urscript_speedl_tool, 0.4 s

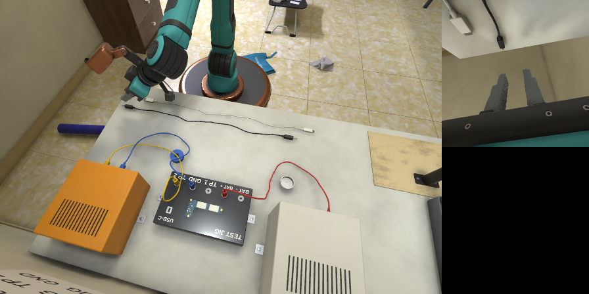R -308 509 490, -75 66 9, -12 -1 -99, 26. Camera 607, -1 87 49, 100 1 0

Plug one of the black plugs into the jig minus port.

speedl(in_tool([0.037, -0.019, 0.076, 0.09, 0.00, 0.07]), a=5)
rq_move(195)
